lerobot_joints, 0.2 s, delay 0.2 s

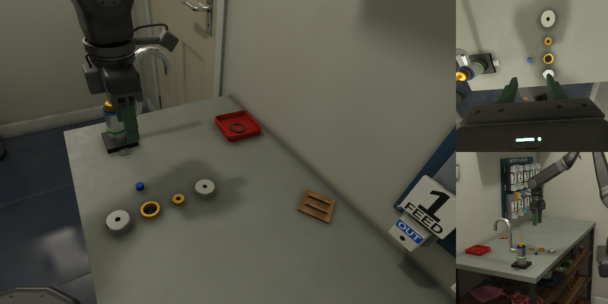R joints 9 31 91 0 58 8, 501 -131 187, 0 1 -100, -29 -96 -1, 58. Torso joints 452. Base. Camera 324 -521 481, 58 48 -66, 68 -73 7
{"j1.pos": 8.6, "j2.pos": 31.0, "j3.pos": 91.5, "j4.pos": 0.4, "j5.pos": 57.6, "j6.pos": 8.0, "grip.pos": 53, "t1.pos": 452.3, "forward.pos": 0.0, "left.pos": 0.0, "turn_left.pos": 0.0}

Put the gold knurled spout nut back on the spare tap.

{"j1.pos": 15.7, "j2.pos": 38.5, "j3.pos": 94.2, "j4.pos": 0.0, "j5.pos": 47.3, "j6.pos": 1.1, "grip.pos": 53, "t1.pos": 452.3, "forward.pos": 0.0, "left.pos": 0.1, "turn_left.pos": 0.0}
